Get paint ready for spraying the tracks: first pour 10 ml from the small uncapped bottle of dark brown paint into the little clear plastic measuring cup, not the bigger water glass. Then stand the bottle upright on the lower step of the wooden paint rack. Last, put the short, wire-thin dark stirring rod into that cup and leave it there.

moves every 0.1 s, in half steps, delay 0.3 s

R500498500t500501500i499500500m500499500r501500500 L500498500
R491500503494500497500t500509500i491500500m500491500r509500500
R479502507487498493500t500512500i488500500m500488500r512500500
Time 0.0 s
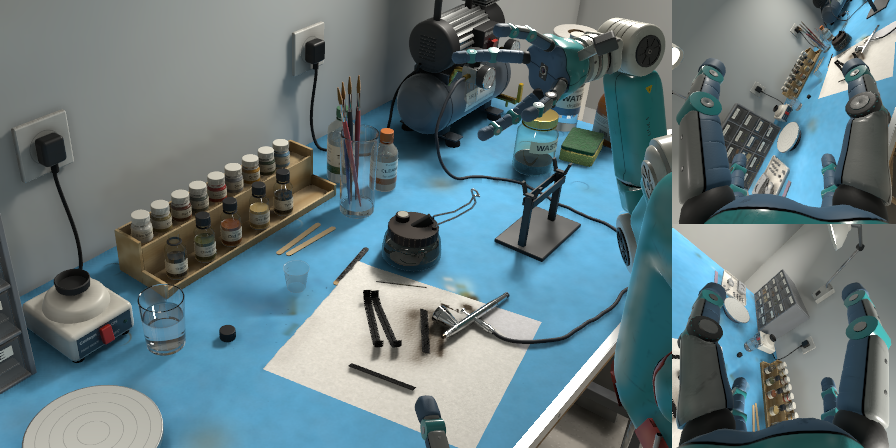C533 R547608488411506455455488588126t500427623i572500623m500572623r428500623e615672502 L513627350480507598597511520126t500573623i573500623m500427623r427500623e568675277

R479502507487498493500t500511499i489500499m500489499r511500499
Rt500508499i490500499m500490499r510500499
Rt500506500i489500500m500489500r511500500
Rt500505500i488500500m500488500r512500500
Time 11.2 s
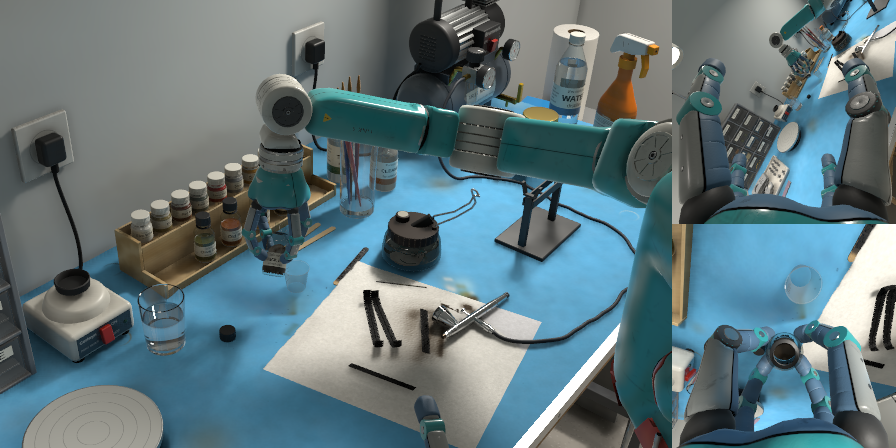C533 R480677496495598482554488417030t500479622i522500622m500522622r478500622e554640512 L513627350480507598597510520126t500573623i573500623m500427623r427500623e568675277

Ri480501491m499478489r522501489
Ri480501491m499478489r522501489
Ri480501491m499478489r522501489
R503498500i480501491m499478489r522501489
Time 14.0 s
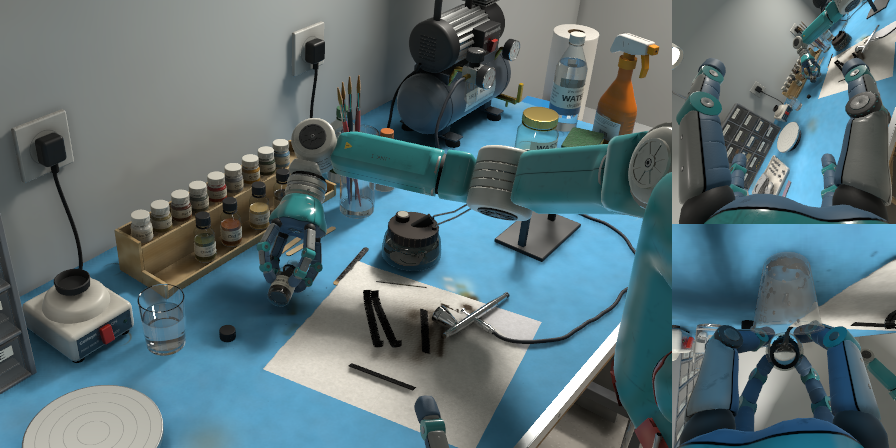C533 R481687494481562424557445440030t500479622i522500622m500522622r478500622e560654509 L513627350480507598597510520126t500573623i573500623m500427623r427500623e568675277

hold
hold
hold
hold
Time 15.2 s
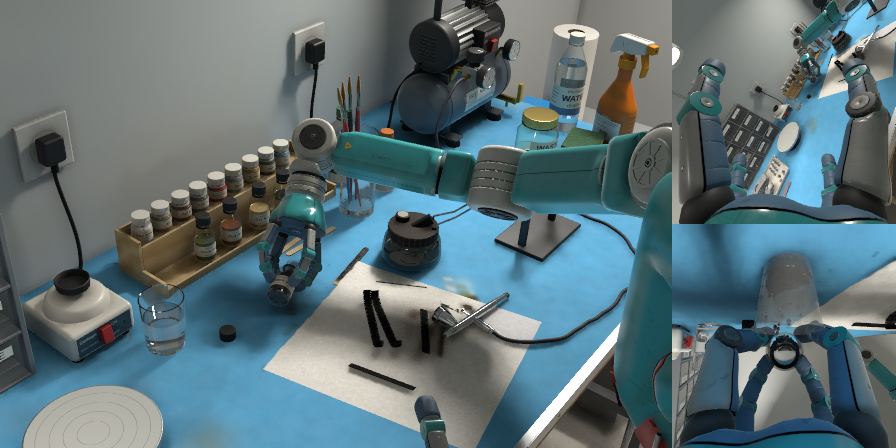C533 R481687493480561423558444441030t500479622i522500622m500522622r478500622e560654509 L513627350480507598597510520126t500573623i573500623m500427623r427500623e568675277

hold
hold
hold
hold
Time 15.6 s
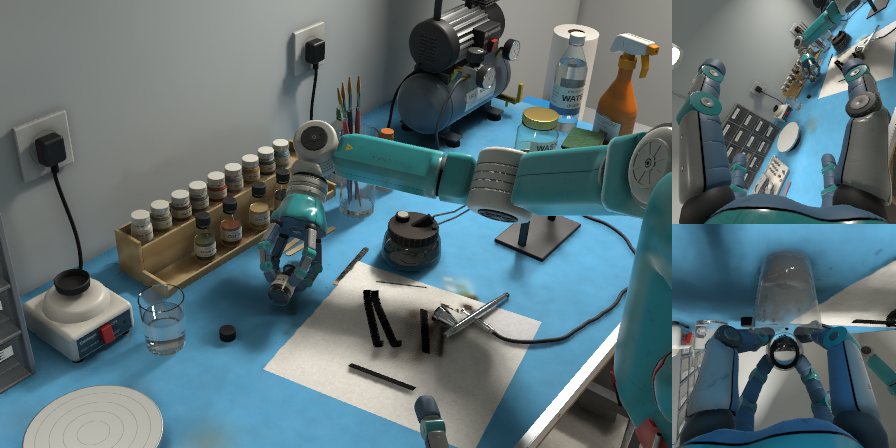C533 R482687493480559422558443442030t500479622i522500622m500522622r478500622e560655508 L513627350480507598597510520126t500573623i573500623m500427623r427500623e568675277

hold
hold
hold
hold
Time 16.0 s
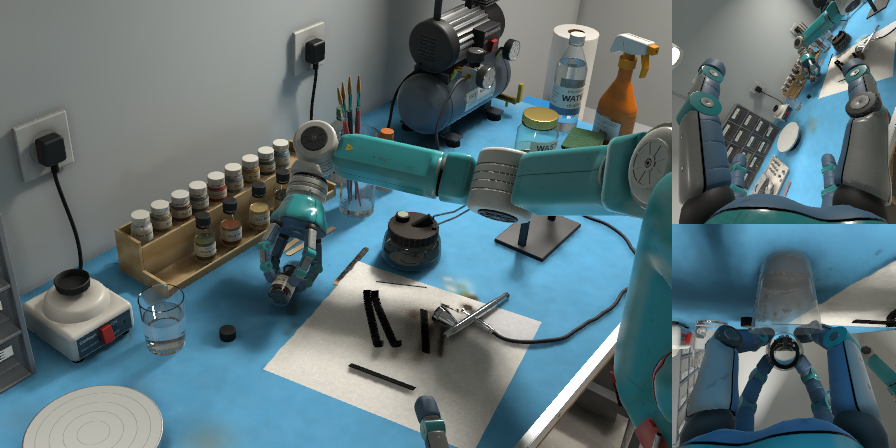C533 R482687493480559422558443442030t500479622i522500622m500522622r478500622e560655508 L513627350480507598597510520126t500573623i573500623m500427623r427500623e568675277

hold
hold
hold
hold
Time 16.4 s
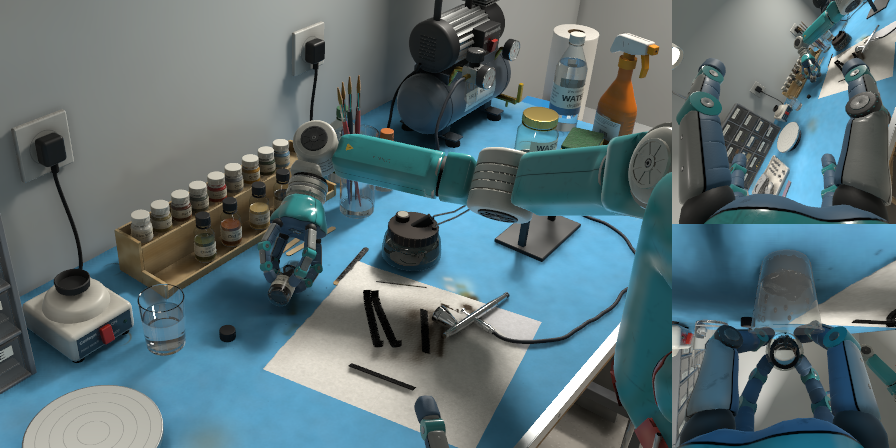C533 R482687493480559422558443442030t500479622i522500622m500522622r478500622e560655508 L513627350480507598597510520126t500573623i573500623m500427623r427500623e568675277

hold
hold
hold
hold
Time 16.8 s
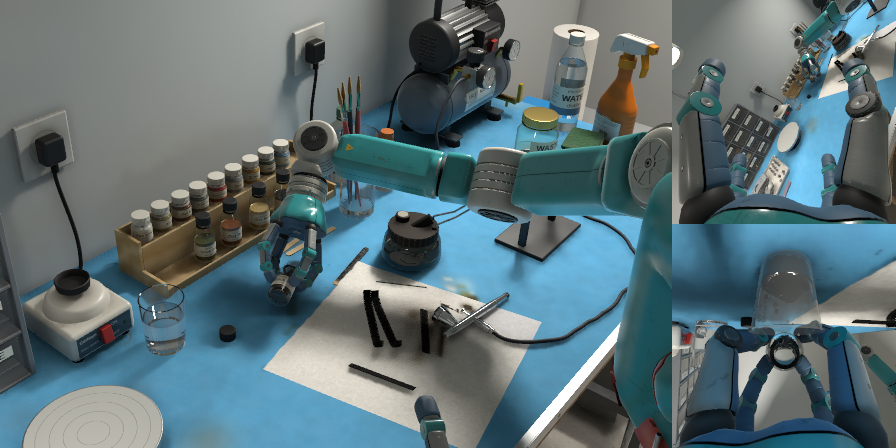C533 R482687493480559422558443442030t500479622i522500622m500522622r478500622e560655508 L513627350480507598597510520126t500573623i573500623m500427623r427500623e568675277

hold
hold
hold
hold
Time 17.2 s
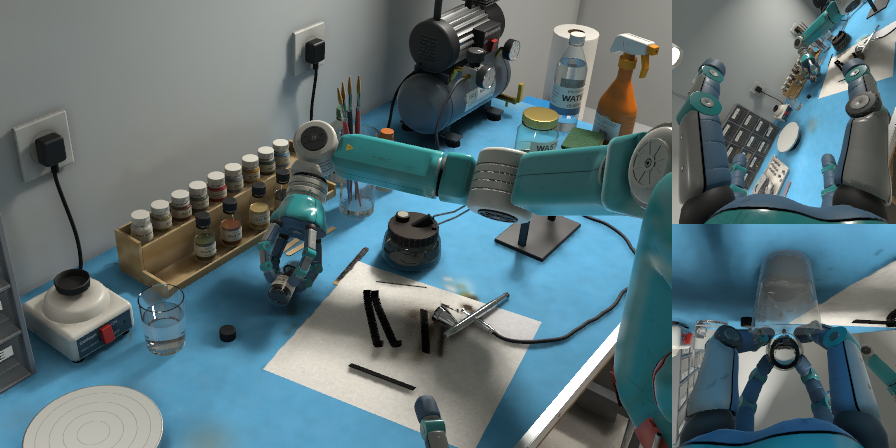C533 R482687493480559422558443442030t500479622i522500622m500522622r478500622e560655508 L513627350480507598597510520126t500573623i573500623m500427623r427500623e568675277

hold
hold
hold
hold
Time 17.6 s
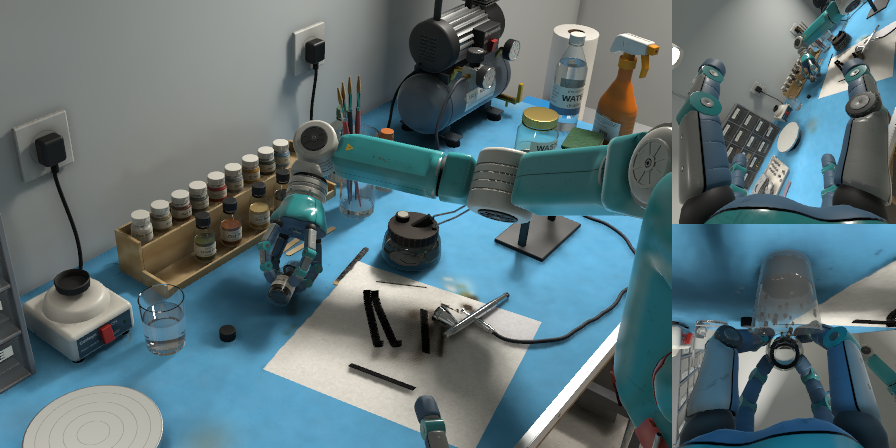C533 R482687493480559422558443442030t500479622i522500622m500522622r478500622e560655508 L513627350480507598597510520126t500573623i573500623m500427623r427500623e568675277

hold
hold
hold
hold
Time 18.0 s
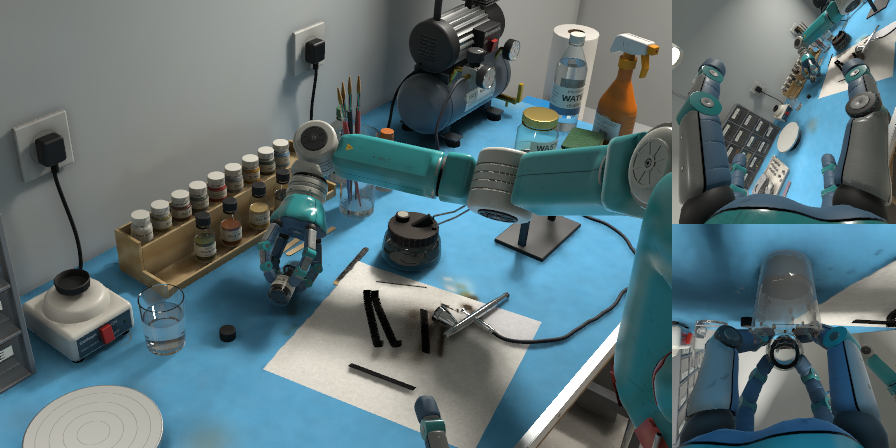C533 R482687493480559422558443442030t500479622i522500622m500522622r478500622e560655508 L513627350480507598597510520126t500573623i573500623m500427623r427500623e568675277

hold
hold
hold
hold
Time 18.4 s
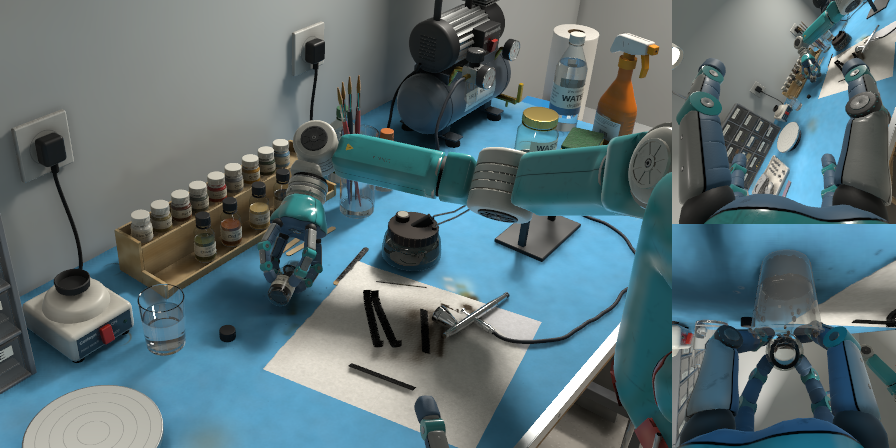C533 R482687493480559422558443442030t500479622i522500622m500522622r478500622e560655508 L513627350480507598597510520126t500573623i573500623m500427623r427500623e568675277

hold
hold
hold
R501498499497500500500
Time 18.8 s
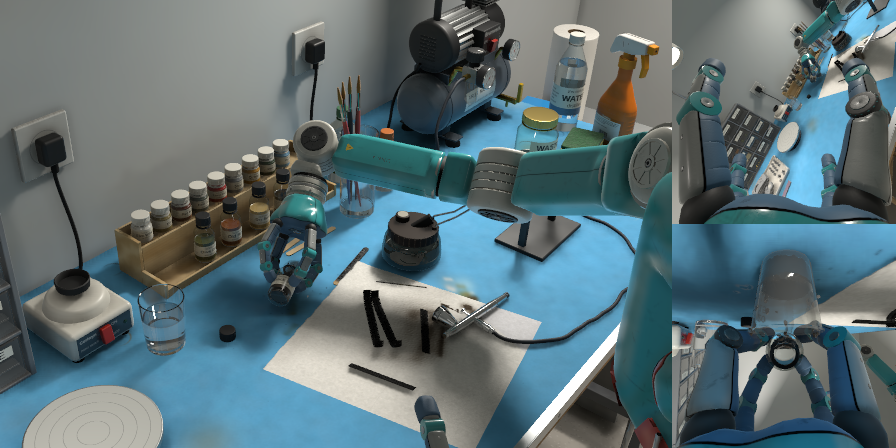C533 R482687493480559422558443442030t500479622i522500622m500522622r478500622e560655508 L513627350480507598597510520126t500573623i573500623m500427623r427500623e568675277

R501496499496500501500
hold
R501498501
R501498501
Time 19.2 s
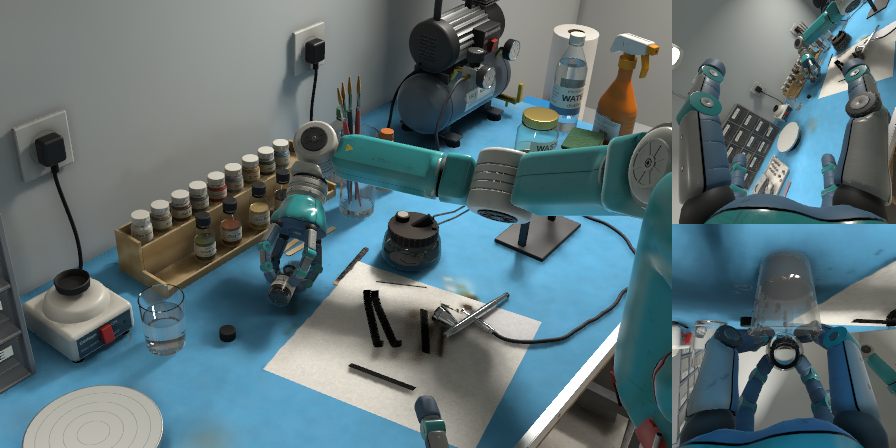C533 R482687493480558421558442443030t500479622i522500622m500522622r478500622e560655508 L513627350480507598597510520126t500573623i573500623m500427623r427500623e568675277

hold
hold
hold
hold
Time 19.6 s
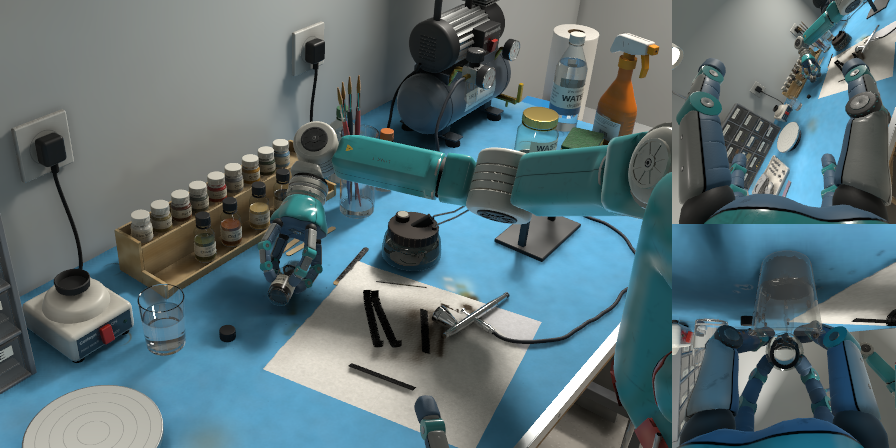C533 R482687493480558421558442443030t500479622i522500622m500522622r478500622e560655508 L513627350480507598597510520126t500573623i573500623m500427623r427500623e568675277

hold
hold
hold
hold
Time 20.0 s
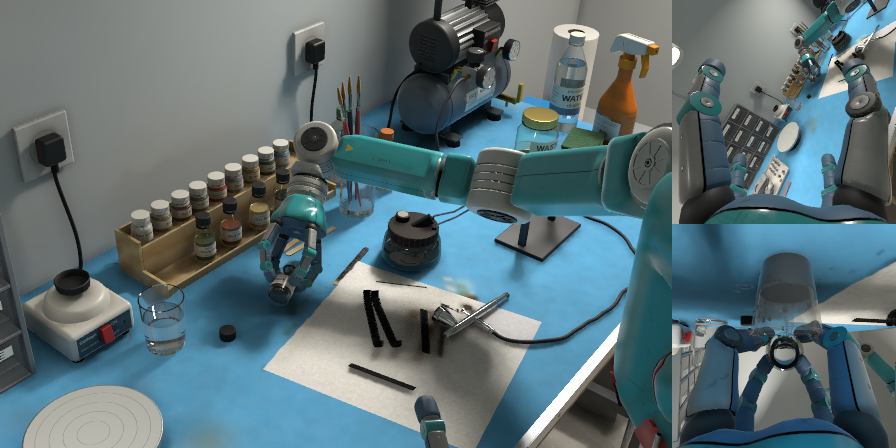C533 R482687493480558421558442443030t500479622i522500622m500522622r478500622e560655508 L513627350480507598597510520126t500573623i573500623m500427623r427500623e568675277

hold
hold
R501498499506500497500
R501500499513500496500
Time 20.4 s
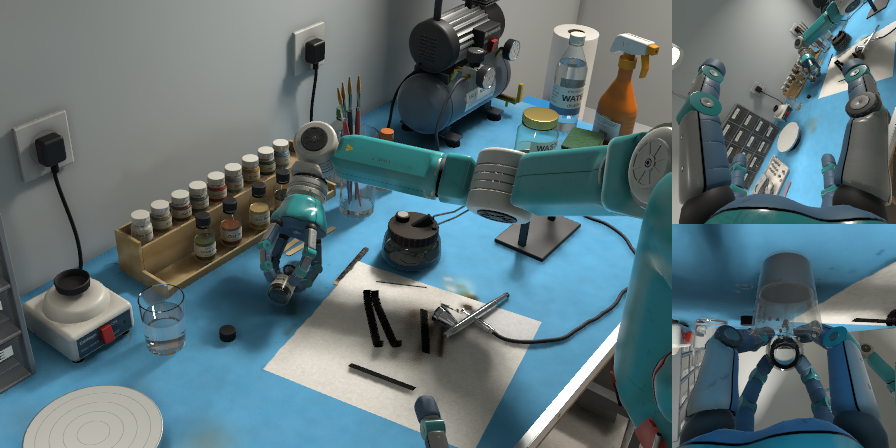C533 R482687493480558421558442443030t500479622i522500622m500522622r478500622e560655508 L513627350480507598597510520126t500573623i573500623m500427623r427500623e568675277

R501502499518500496500e504502502
R501502499518500496500
R501500499516500496500
R500500500513500496500
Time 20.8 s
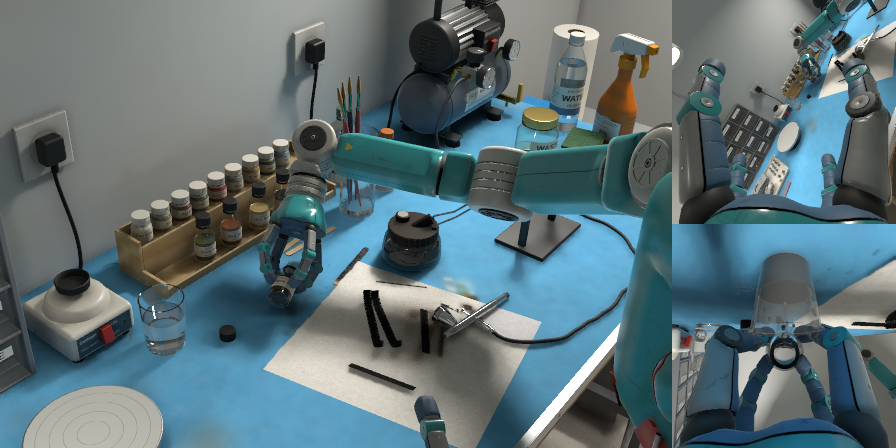C533 R482688493481565426557446438030t500479622i522500622m500522622r478500622e561654509 L513627350480507598597510520126t500573623i573500623m500427623r427500623e568675277

R500498500509500497500
hold
hold
hold
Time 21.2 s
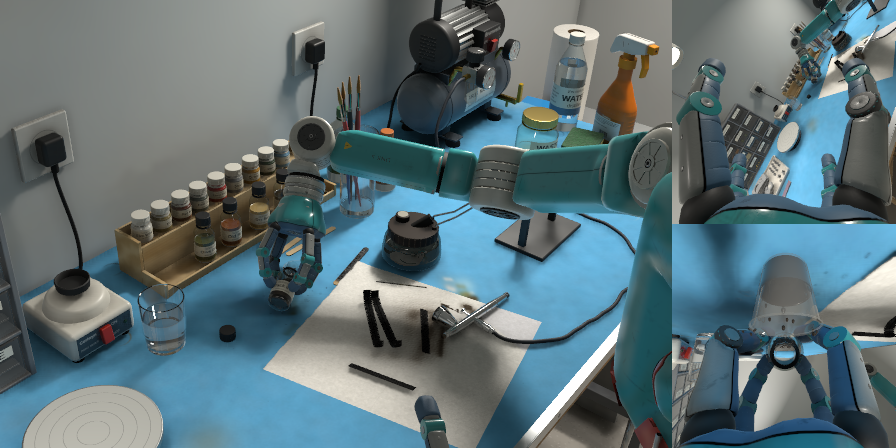C533 R481688493483572433556451433030t500479622i522500622m500522622r478500622e561654509 L513627350480507598597510520126t500573623i573500623m500427623r427500623e568675277

hold
hold
hold
hold
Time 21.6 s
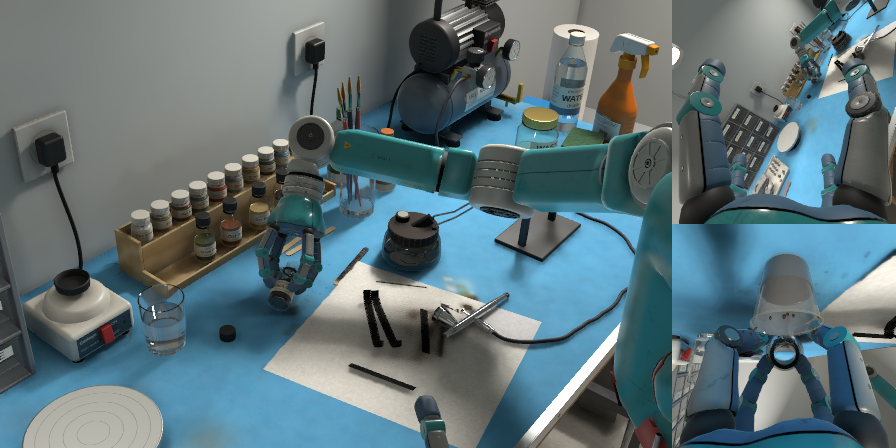C533 R481688493483572433556451433030t500479622i522500622m500522622r478500622e561654509 L513627350480507598597510520126t500573623i573500623m500427623r427500623e568675277

R503494500504500499500
R503490500513500496500
R500486500521500493500
R500482500527500494500
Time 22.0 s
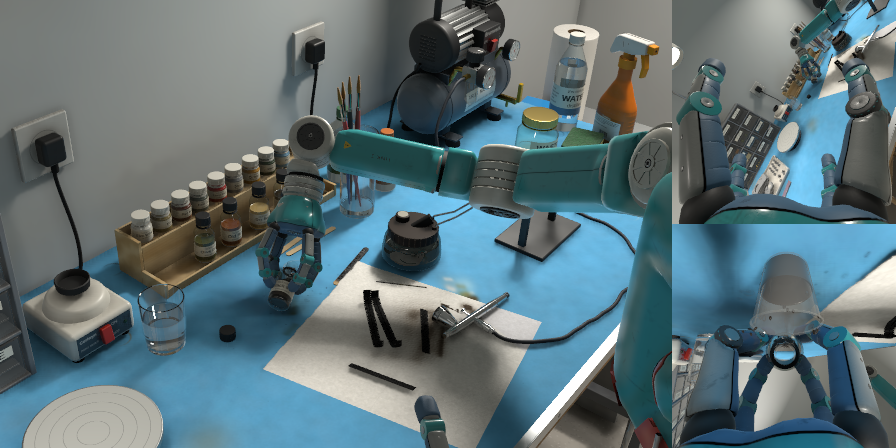C533 R482688493483574435555452432030t500479622i522500622m500522622r478500622e561653510 L513627350480507598597510520126t500573623i573500623m500427623r427500623e568675277

R500476500531500492500
R501474501534500492500
R501470501536500491500
R500468503536498491500
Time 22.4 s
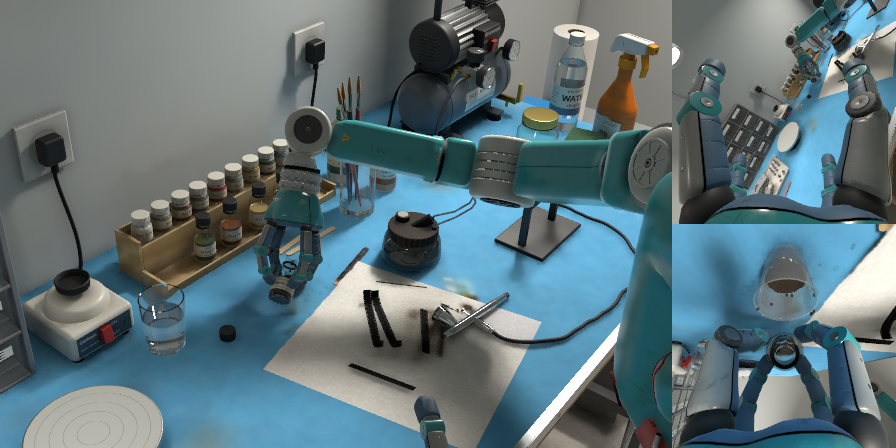C533 R482685493487585450553463424030t500479622i522500622m500522622r478500622e560649512 L513627350480507598597510520126t500573623i573500623m500427623r427500623e568675277

R493466504533494494500
R481464507530488496500
R470462509528480501500
R460460510524474505500
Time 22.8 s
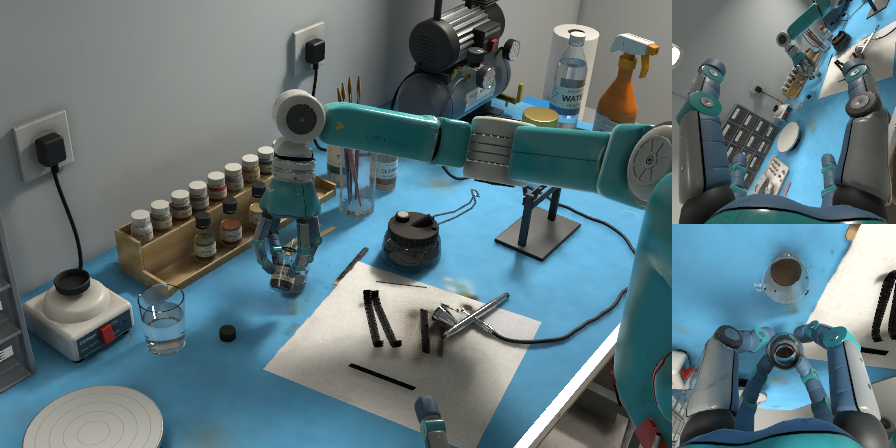C533 R481679495493596474553481417030t500479622i522500622m500522622r478500622e556642513 L513627350480507598597510520126t500573623i573500623m500427623r427500623e568675277

R456462512520470506500
R456464512520470506500
R456464512521470508500
R457466510520470509500
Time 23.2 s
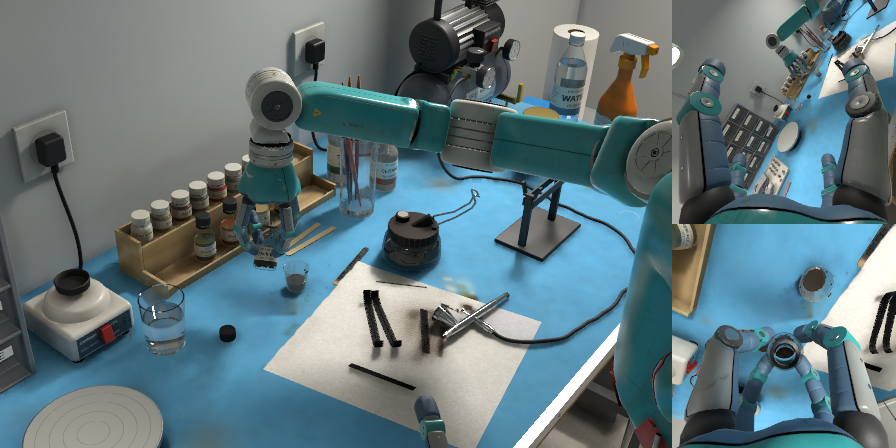C533 R471670498493600493570500428030t500479622i522500622m500522622r478500622e547634509 L513627350479507598597510520126t500573623i573500623m500427623r427500623e568675277

R460472510518470507500
R463480511520470506500
R467488509521470508500
R472494508521470508500
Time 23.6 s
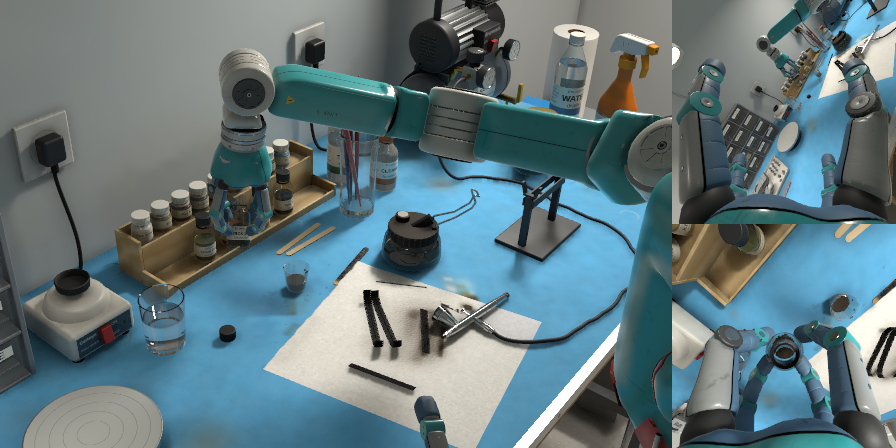C533 R462664501488599506584513447030t500479622i522500622m500522622r478500622e539628505 L513627350479507598597510520126t500573623i573500623m500427623r427500623e568675277

R473496509520472506500
R472496508518472507500
R472496508520470509500
R473496509521470508500
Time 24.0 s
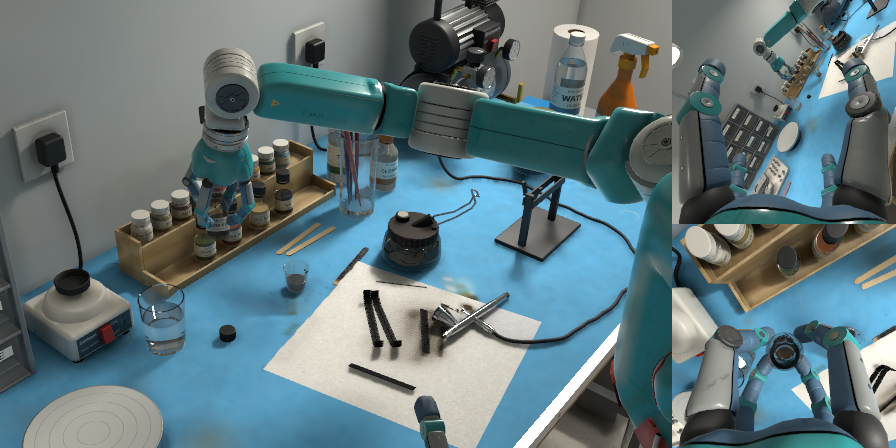C533 R455663503481596518592524470030t500479622i522500622m500522622r478500622e536626502 L513627350480507598597510520126t500573623i573500623m500427623r427500623e568675277

R473496509520470506500
R470498509518472507500
R469508511518472507500
R470522512517474506500
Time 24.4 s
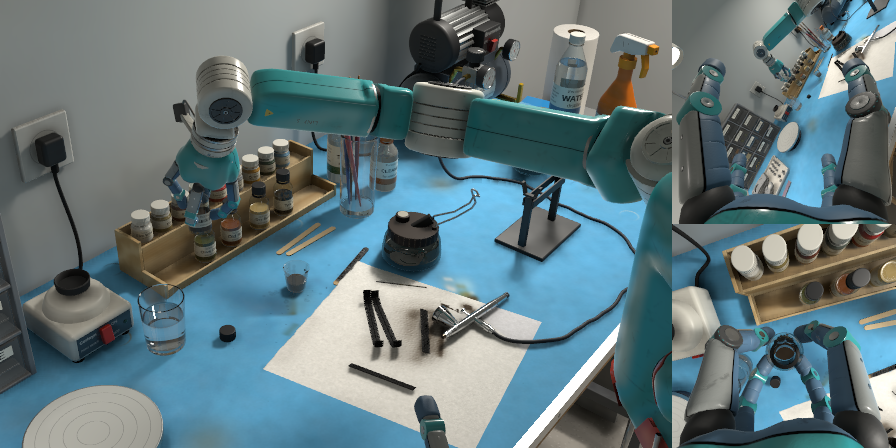C533 R448663505471592527595531496030t500479622i522500622m500522622r478500622e535625501 L513627350480507598597510520126t500573623i573500623m500427623r427500623e568675277

R477544514513484505500
R483562514506492503500
R488562511
R493552510
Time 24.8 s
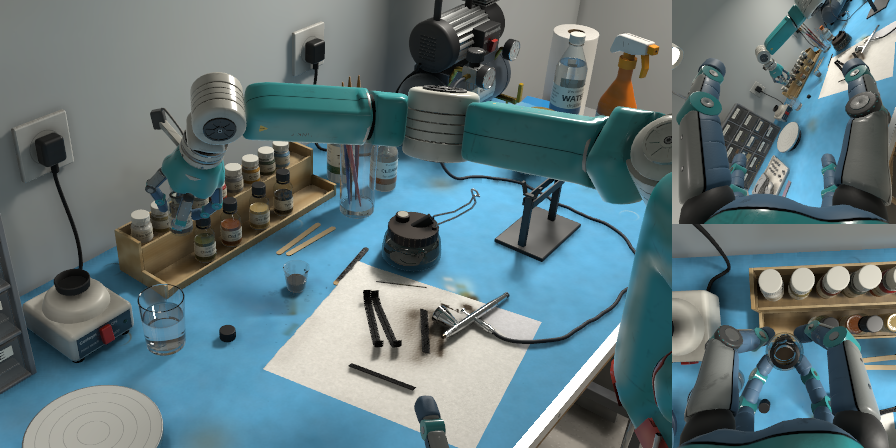C533 R442668507463587532593534514030t500479622i522500622m500522622r478500622e534628499 L513627350480507598597510520126t500573623i573500623m500427623r427500623e568675277

R497544506
R500540503
R499532501
R499524501
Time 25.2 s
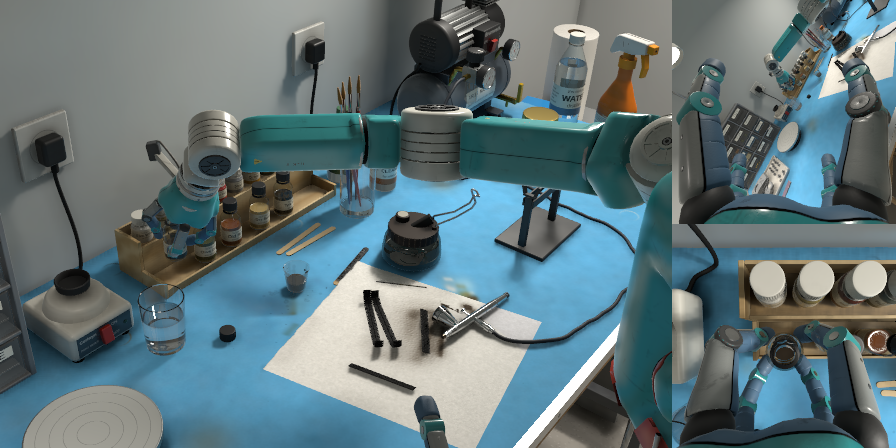C533 R439681509462587531593535515030t500479622i522500622m500522622r478500622e532633496 L513627350480507598597510520126t500573623i573500623m500427623r427500623e568675277

R501510501
R503502500
R503496500
hold
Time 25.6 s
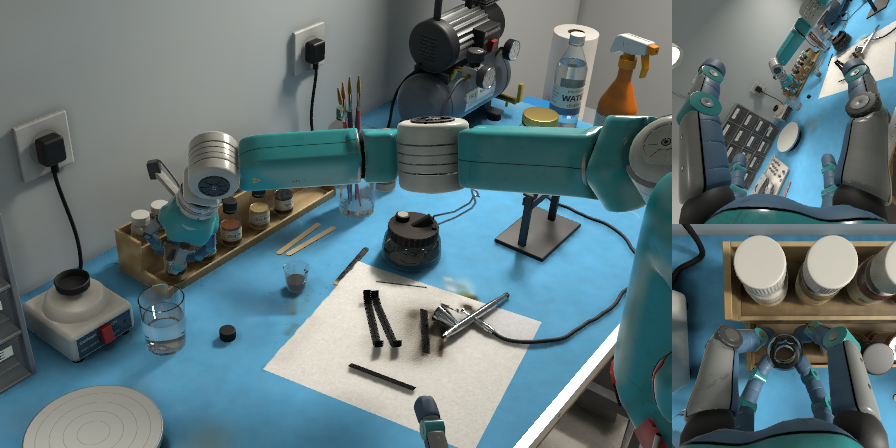C533 R439687510462587531593535515030t500479622i522500622m500522622r478500622e532635494 L513627350480507598597510520126t500573623i573500623m500427623r427500623e568675277

hold
R500500500
R500502500
R501502499
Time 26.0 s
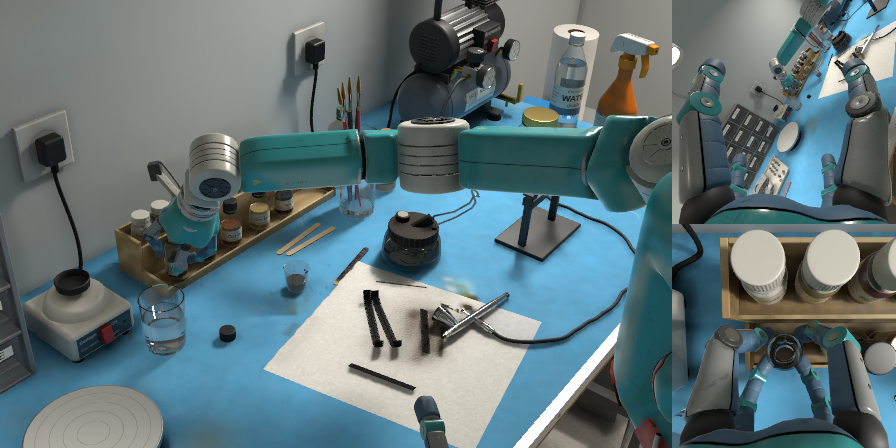C533 R439687510462587531593535515030t500479622i522500622m500522622r478500622e532635494 L513627350480507598597510520126t500573623i573500623m500427623r427500623e568675277

R503496500
R501496501
hold
hold
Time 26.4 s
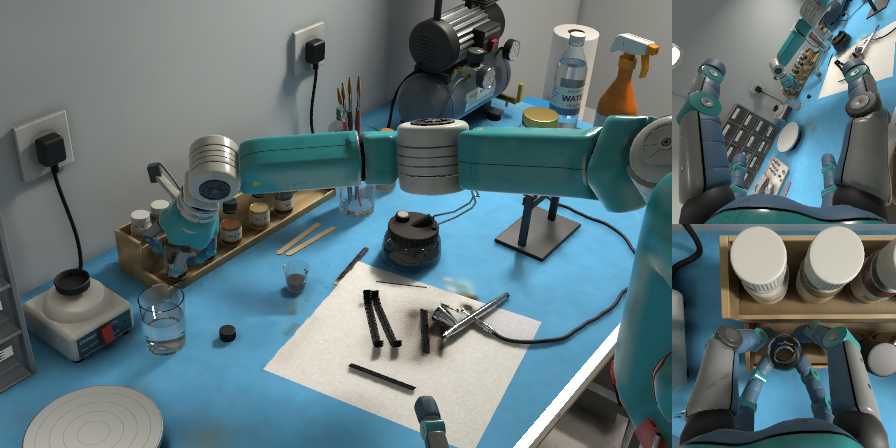C533 R439688510462587531593535515029t500480622i522500622m500522622r478500622e532635494 L513627350480507598597510520126t500573623i573500623m500427623r427500623e568675277

hold
hold
Rt500510495i483500492m500483492r517500492
Rt500504499i494500498m500494498r506500498
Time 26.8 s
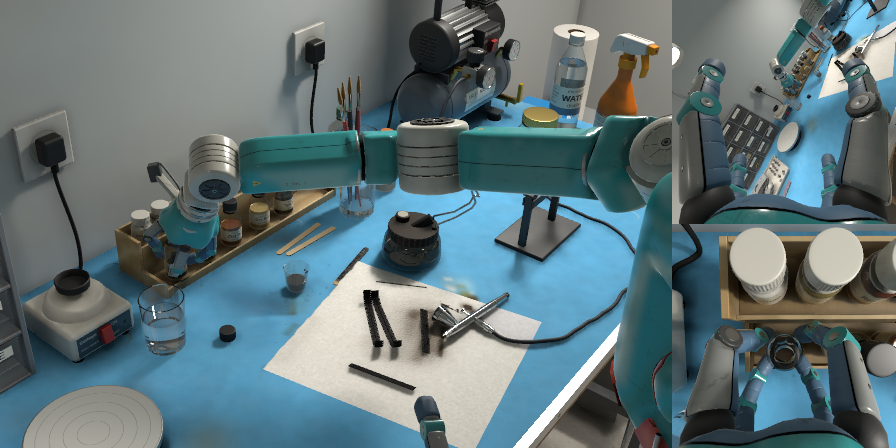C533 R439688510462587531593535515029t500480622i522500622m500522622r478500622e532635494 L513627350480507598597510520126t500573623i573500623m500427623r427500623e568675277

Rt500499500i501500500m500501500r499500500
Rt500498500i502500500m500502500r498500500
Rt500497500i503500500m500503500r497500500
Rt500496500i503500500m500504500r496500500
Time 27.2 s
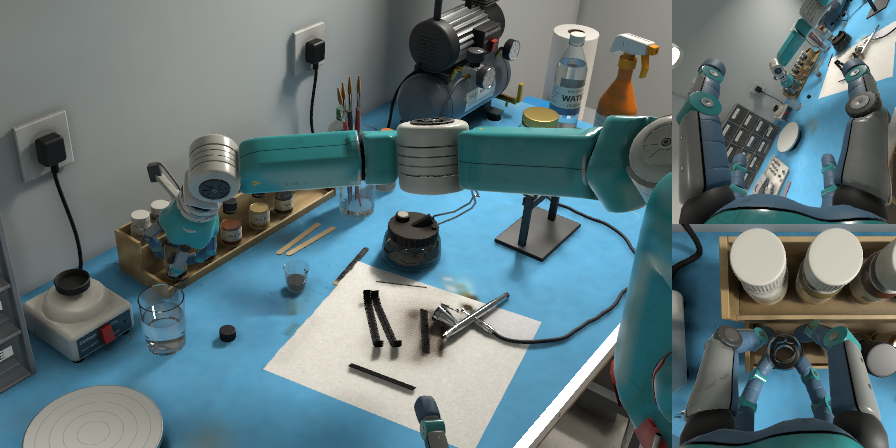C533 R439688510462587531593535515033t500478623i523500623m500524623r476500623e532635494 L513627350480507598597510520126t500573623i573500623m500427623r427500623e568675277

Ri503500500
Rt500497500i503500500
Rt500498500r498500500
Rt500498500i502500500m500501500
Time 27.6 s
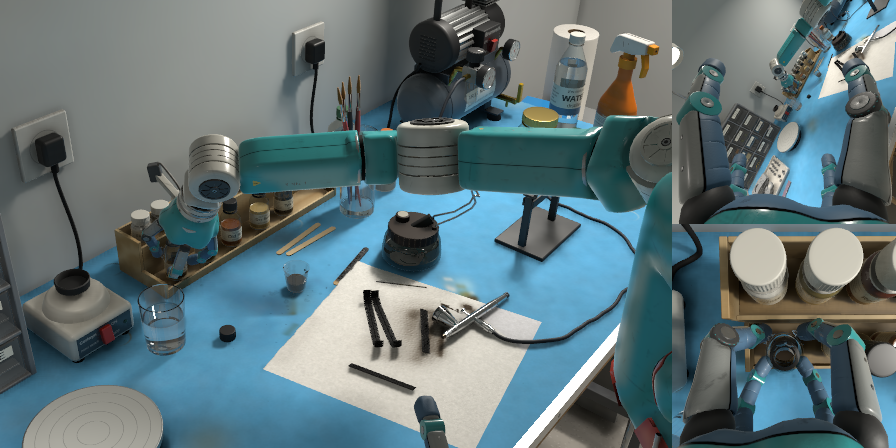C533 R439688510462587531593535515041t500474622i527500623m500528623r473500623e532635494 L513627350480507598597510520126t500573623i573500623m500427623r427500623e568675277

R503496500
R503486500m500501500
R503472500
R503454497
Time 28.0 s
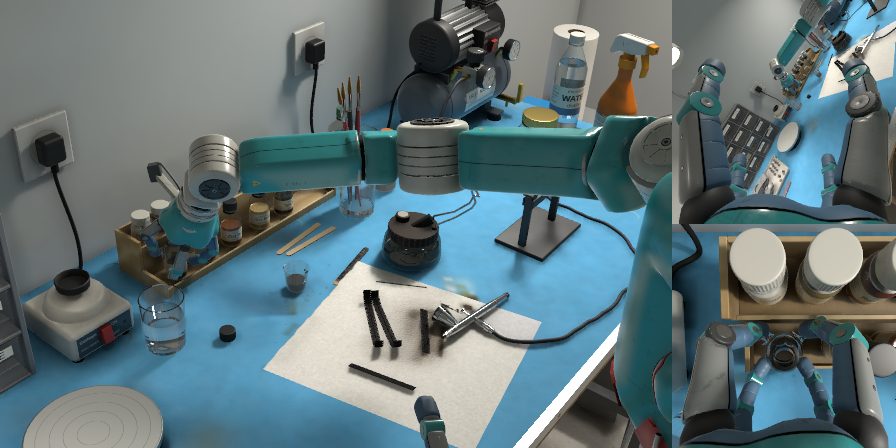C533 R439688510462587531593535515043t500472623i528500623m500529623r471500623e532635494 L513627350480507598597510520126t500573623i573500623m500427623r427500623e568675277

R504442496
R509432495
R514428489
R523428481
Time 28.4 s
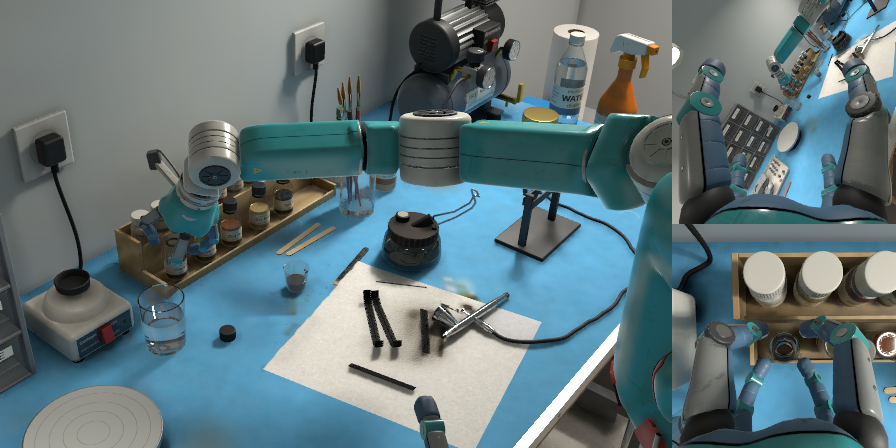C533 R439679509462587531593535515044t500472623i529500623m500529623r471500623e532632496 L513627350480507598597510520126t500573623i573500623m500427623r427500623e568675277

R530434474
R537444470
R542456468
R535470472
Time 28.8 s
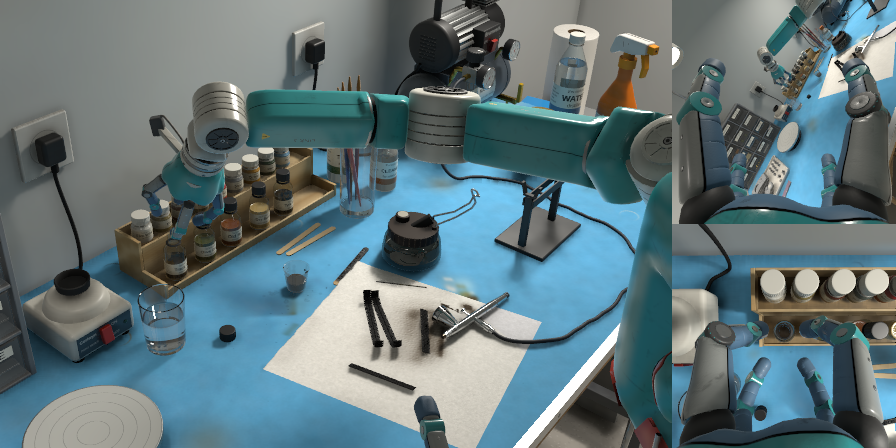C533 R444664505462587531592535515044t500472623i529500623m500529623r471500623e536626502 L513627350480507598597510520126t500573623i573500623m500427623r427500623e568675277

R522482482
R511492492
R504496499501500499500
hold
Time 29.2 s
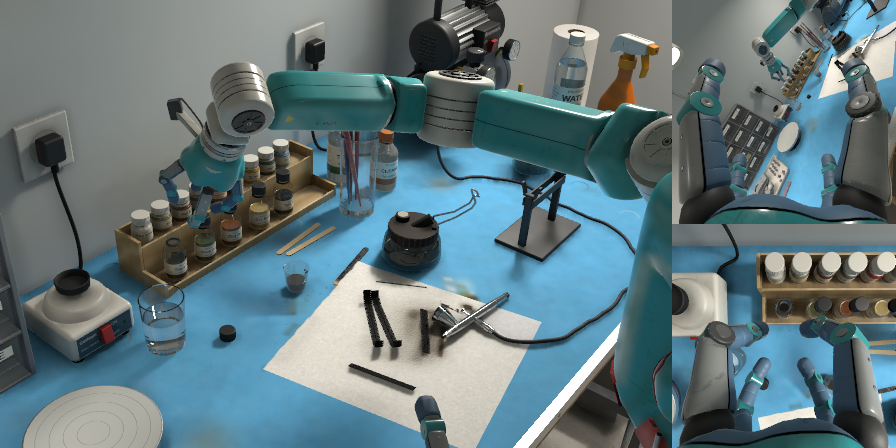C533 R451658500462587531592535515044t500472623i529500623m500529623r471500623e539624506 L513627350480507598597510520126t500573623i573500623m500427623r427500623e568675277

hold
Rt500499501i501500501r499500500
Rt500493503i511500503m500506502r489500503
Rt500480504i531500503m500520504r469500503
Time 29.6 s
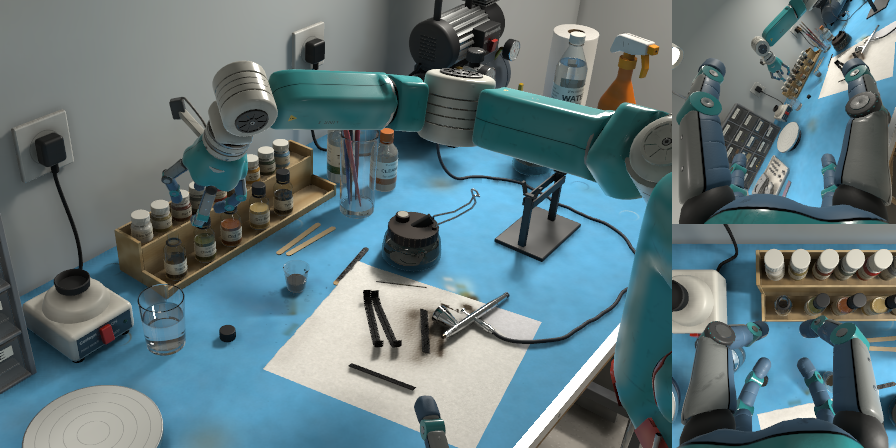C533 R452658499463587532593534515044t500472623i529500623m500529623r471500623e539623506 L513627350480507598597510520126t500573623i573500623m500427623r427500623e568675277

Rt500467502i553500493m500534502r447500493
Rt500468499i550500487m500536498r450500487
Rt500475496m500526496
Ri515500491r484500491
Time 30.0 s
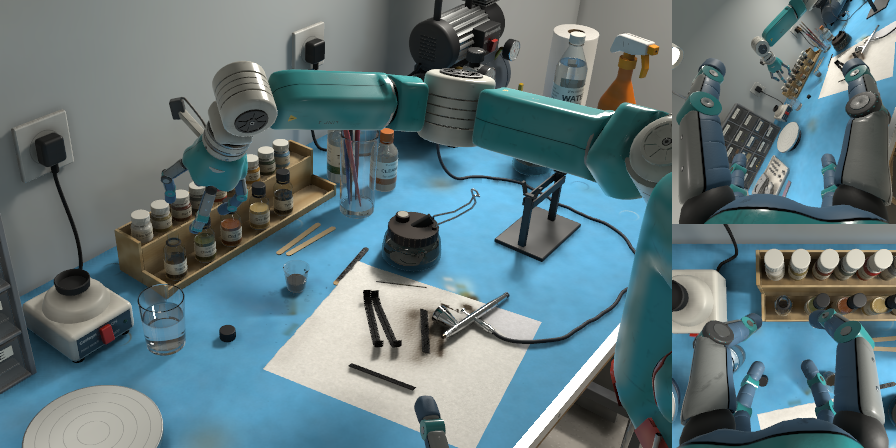C533 R451658499463587532593534515082t500452627i557500626m500547627r443500626e539623506 L513627350480507598597510520126t500573623i573500623m500427623r427500623e568675277

Ri510500493r491500494
Ri507500495r493500495
R503498500t500505500i505500496m500496500r495500496
R510498499497506500500t500513500i502500498m500488500
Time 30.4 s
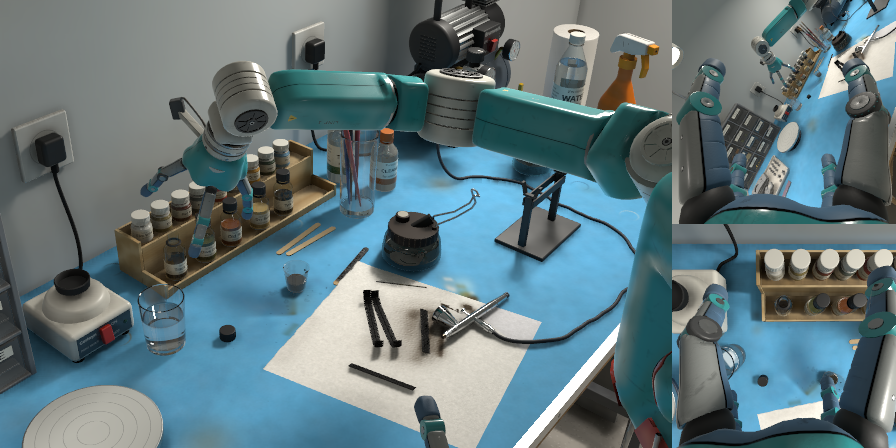C533 R451658499463587532593534515126t500428623i591500613m500572623r409500613e539623506 L513627350480507598597510520126t500573623i573500623m500427623r427500623e568675277

R518498502496512501500t500512500r499500499
R532498505493520501500t500510499m500490499
R542500507492528500500t500506500m500490500
R548502507489534500500t500505500m500489500
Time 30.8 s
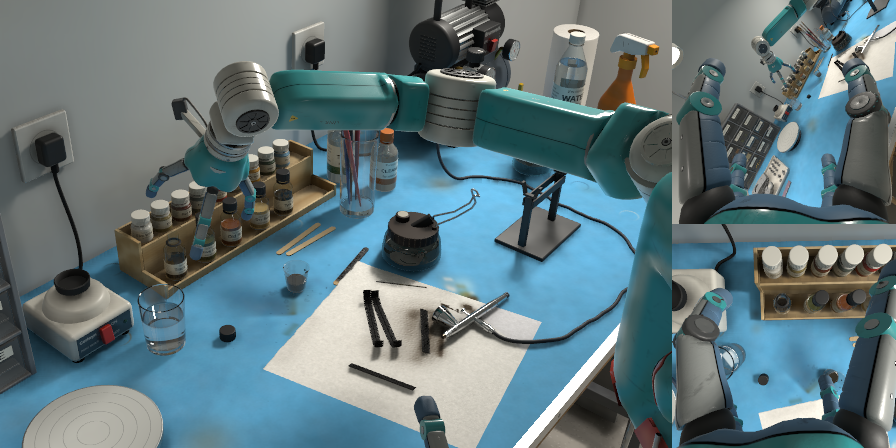C533 R454658500464588532593535509108t500439623i594500611m500561624r405500610e540624507 L513627350480507598597510520126t500573623i573500623m500427623r427500623e568675277

R552502505489536500500t500505500m500488500
R554502507489536500500t500506500m500489500
R554502507489534500500t500507500m500489496e525506518
R552502505487534501500t500508500m500488492e529508519
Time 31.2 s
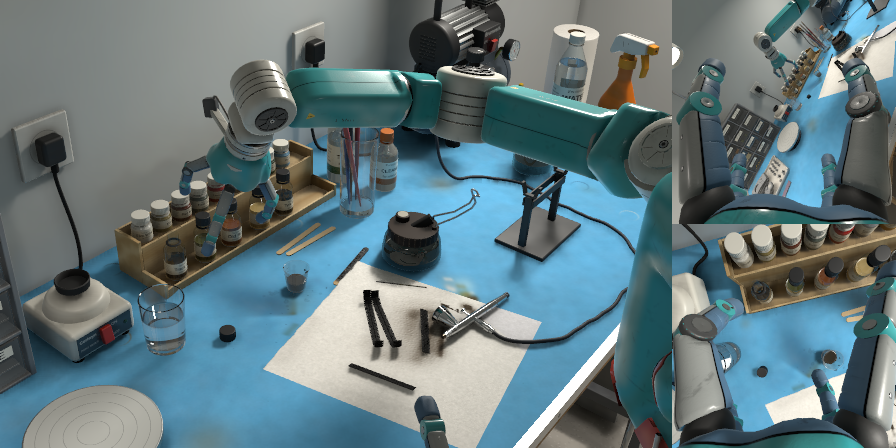C533 R465659501472590533592535482088t500446623i593500611m500548623r405500610e545624511 L513627350480507598597510520126t500573623i573500623m500427623r427500623e568675277

R552502505487536501500t500508500m500487489
R552502508489536500500t500508497m500489491
R552502508489534500500t500508495m500489495
R552502508489536500500t500510492m500490498
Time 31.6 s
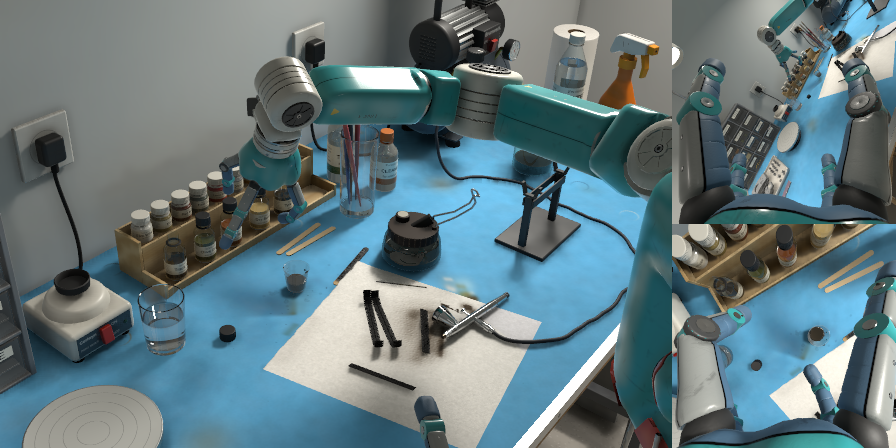C533 R477660502480593530583532455063t500456623i593500611m500533614r405500610e552625515 L513627350480507598598510520126t500573623i573500623m500427623r427500623e568675277

R554502507489536500500t500512490m500487499e538476522
R554502507487534498500t500511493m500488500e541472522
R554502507486534500500t500508496m500490500e541480519
R552504508487536501500t500505499m500495500e542484518
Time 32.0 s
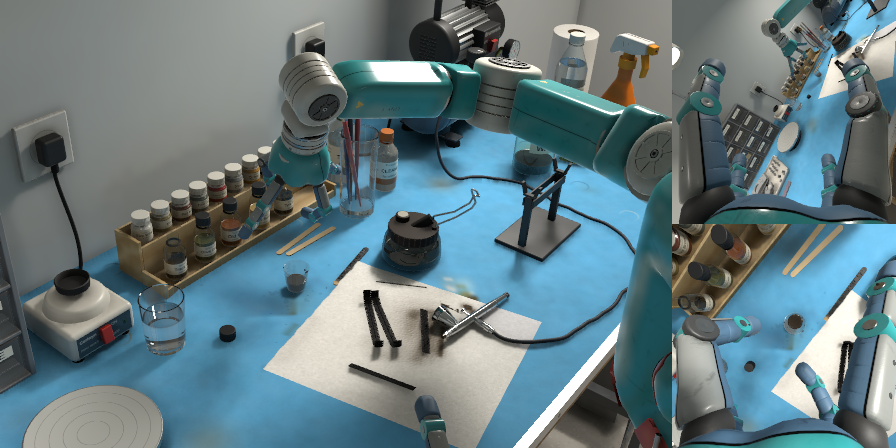C533 R488662504488596526568527432037t500470613i593500611m500520611r405500610e559622520 L513627350480507598597511520126t500573623i573500623m500427623r427500623e568675277

R552502508489536500500t500504500m500496500e545478518
R554502507489536500500t500504500
R552506505489534500500t500511500m500499500
R549516508492528500500t500503499m500497498
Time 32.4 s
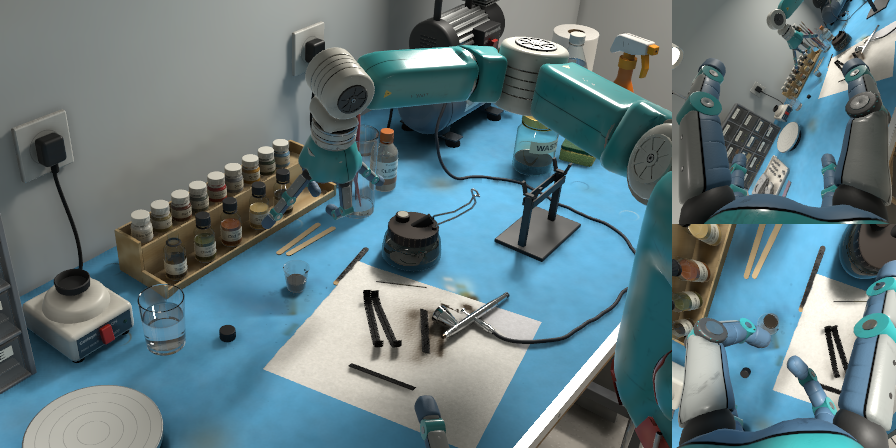C533 R500663505494598519546519414023t500477611i594500611m500513612r405500610e569617524 L513627350480507598598510520126t500573623i573500623m500427623r427500623e569675277

R547526508492524500500t500504497i501500499m500493495r501500500
R544536505494516500500t500505500i503500498m500501500r499500499
R541544505497512500500t500504501m500502501r498500498
R538548505497510500500t500504501
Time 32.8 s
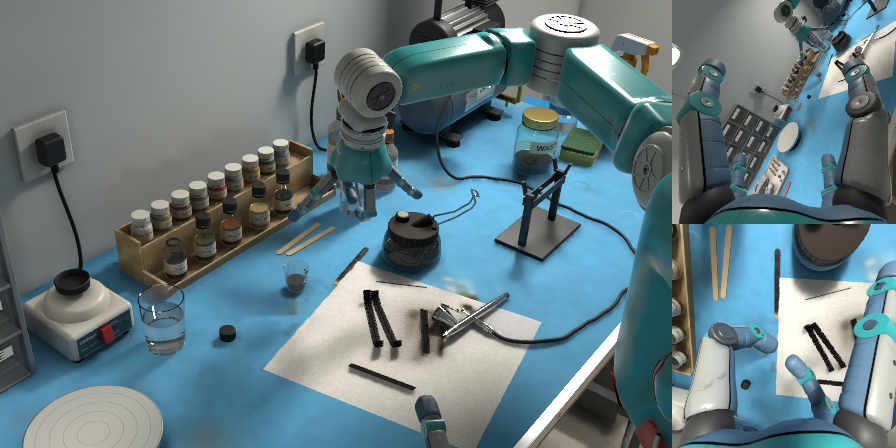C533 R510667507497599513529513405014t500482610i594500611m500509610r406500610e579611526 L513627350480507598597511520126t500573623i573500623m500427623r427500623e568675277

R535546505497508500500t500501499i501500499m500497499
R527534505497506500500t500501500i501500499m500501501
R520522503
R510510502r497500497
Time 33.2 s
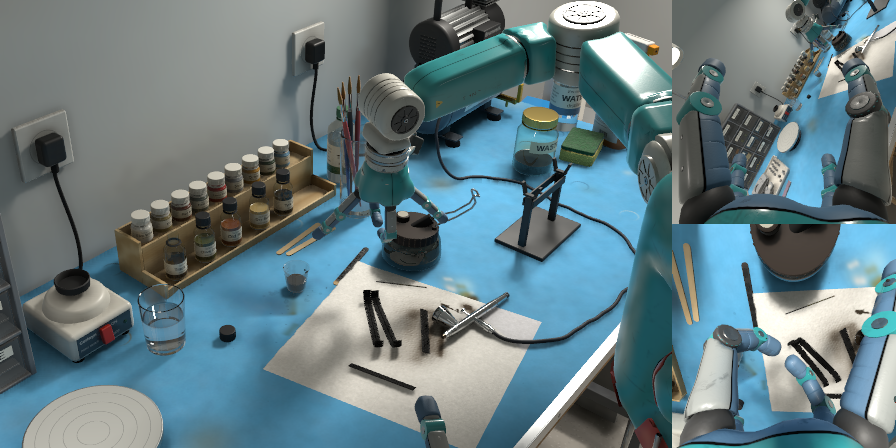C533 R518678508498599511521511403010t500487611i596500609m500510610r407500611e585609527 L513627350480507598597510520126t500573623i573500623m500427623r427500623e568675277

hold
hold
R503512500
R503528503
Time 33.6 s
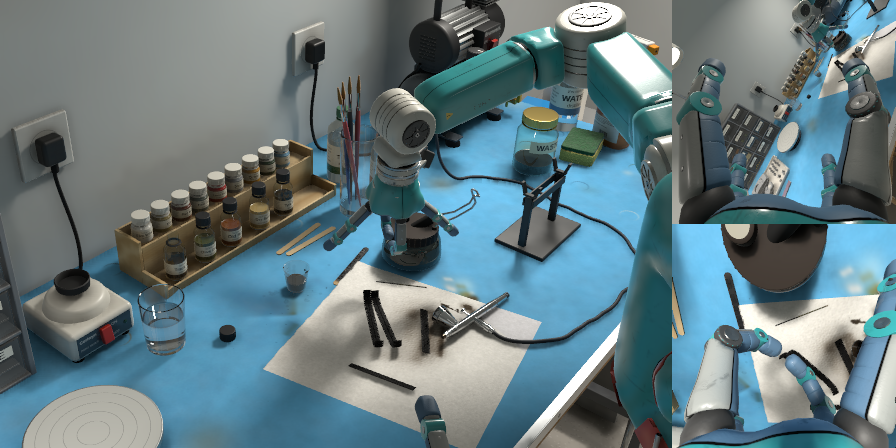C533 R520681508498599510520510403010t500488611i596500608m500511611r406500611e587609528 L513627350480507598597511520126t500573623i573500623m500427623r427500623e568675277

R503538503
R503542503
R503538503500502500500
R501532501
